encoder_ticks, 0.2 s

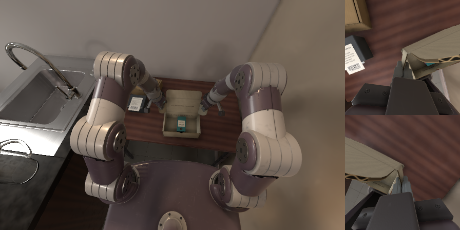R joints 1 19 40 88 20 23 -55, 489 -163 958, 20 13 -97, 59 -81 1, 6. L joints -9 26 27 96 18 19 -43, 489 96 957, 20 -14 -97, -58 -82 0, 6. Torso joints 757. Base. Head 3 57. Camera 12 3 1619, 54 3 -84, 5 -100 0
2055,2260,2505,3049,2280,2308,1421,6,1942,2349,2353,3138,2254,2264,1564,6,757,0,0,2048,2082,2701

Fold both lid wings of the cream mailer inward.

2023,2256,2483,3100,2221,2255,1655,0,1905,2354,2325,3181,2145,2223,1859,0,757,0,0,2048,2083,2701
